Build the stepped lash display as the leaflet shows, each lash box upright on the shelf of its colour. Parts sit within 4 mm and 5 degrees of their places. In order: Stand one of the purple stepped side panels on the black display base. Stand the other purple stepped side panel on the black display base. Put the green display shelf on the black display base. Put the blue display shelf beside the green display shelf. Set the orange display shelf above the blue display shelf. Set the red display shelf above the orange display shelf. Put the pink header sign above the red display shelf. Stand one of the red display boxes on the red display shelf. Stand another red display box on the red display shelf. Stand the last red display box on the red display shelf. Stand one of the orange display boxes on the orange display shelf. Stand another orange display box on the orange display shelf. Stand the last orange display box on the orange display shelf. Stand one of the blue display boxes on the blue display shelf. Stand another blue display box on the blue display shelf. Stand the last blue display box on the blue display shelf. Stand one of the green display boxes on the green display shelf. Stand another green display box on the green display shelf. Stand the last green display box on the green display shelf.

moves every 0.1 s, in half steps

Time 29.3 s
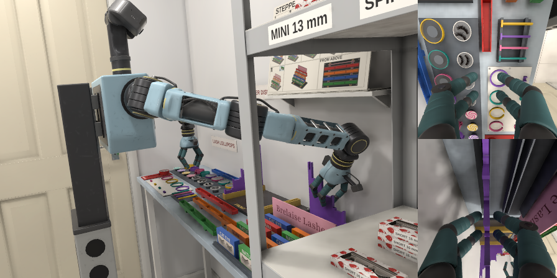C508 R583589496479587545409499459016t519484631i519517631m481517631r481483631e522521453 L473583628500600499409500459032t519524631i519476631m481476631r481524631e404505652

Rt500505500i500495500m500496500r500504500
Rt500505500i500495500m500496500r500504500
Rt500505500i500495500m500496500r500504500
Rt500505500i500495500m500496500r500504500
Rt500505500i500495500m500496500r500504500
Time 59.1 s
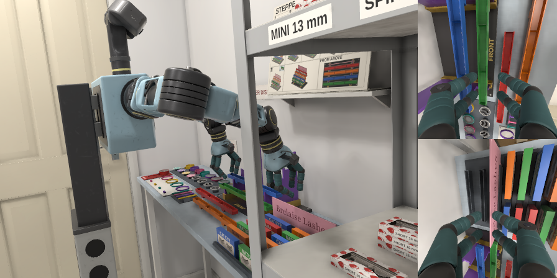C508 R554575480534593516415537462016t519484631i519516631m481516631r481484631e490502414 L511581563515599507411516458033t519525631i519476631m481475631r481525631e465515624

L428554414492502521500t500499500i500501500m500502500r500499500
L435558417492500519500i500500501m500501500
L442560427491500517500
L455560446493500513500m500499500
L471556466
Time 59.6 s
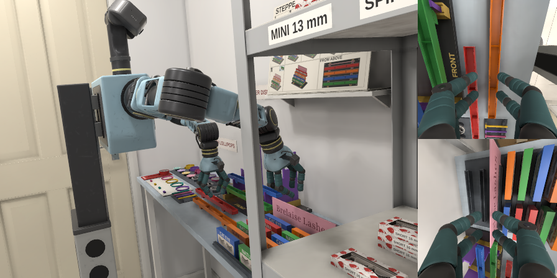C508 R554575480534593516415537462016t519484631i519516631m481516631r481484631e490502414 L498594546501600502409502458032t519524631i519476632m481476631r481524631e469524615

L485546483i500500499
L494532495498500500500
L496518500
hold
hold
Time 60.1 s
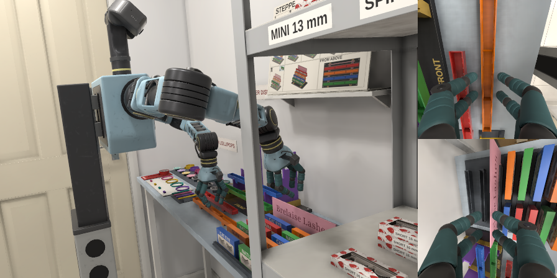C508 R554575480534593516415537462016t519484631i519516631m481516631r481484631e490502414 L496601544500600501409500458032t519524631i519476631m481476631r481524631e468528613

hold
L498514498
L498528498
L498540498
L496540500498500500500
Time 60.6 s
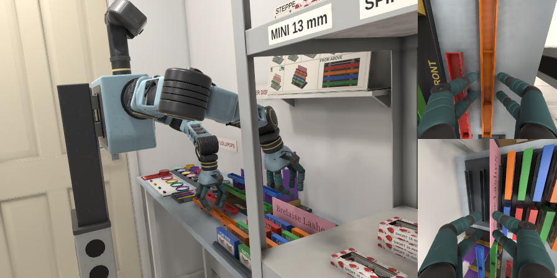C508 R554575480534593516415537462016t519484631i519516631m481516631r481484631e490502414 L496605544500600500409500458032t519524631i519476631m481476631r481524631e468530612

L496534500
L498526500
L498516500
hold
hold
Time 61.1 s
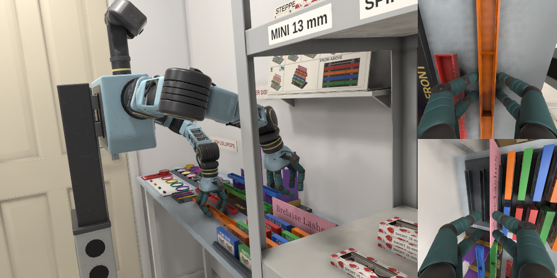C508 R554575480534593516415537462016t519484631i519516631m481516631r481484631e490502414 L496610543500600500409500458032t519524631i519476631m481476631r481524631e467532611

Lt500495500i500504500m500505500r500496500
hold
Lt500495500m500505500r500496500
Lt500495500i500504500m500505500r500496500
Lt500499500i500504500m500501500r500496500
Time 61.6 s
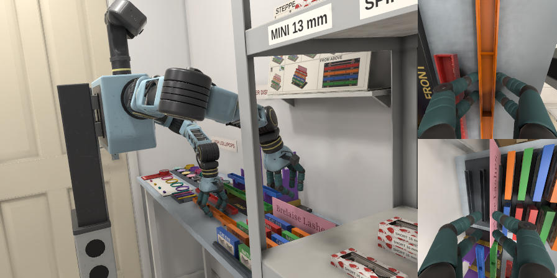C508 R554575480534593516415537462016t519484631i519516631m481516631r481484631e490502414 L496610543500600500409500458024t519519631i519479631m481480631r481520631e467532611

Lt500499499i500501500m500502499r500499500
Lt500494498i500508498m500509497r500493498
Lt500489496i500515495m500517494r500485495
L496496502t500486495i500519492m500521492r500480492
L496480502r500481492
L498460502m500519492
L500436502i500518493
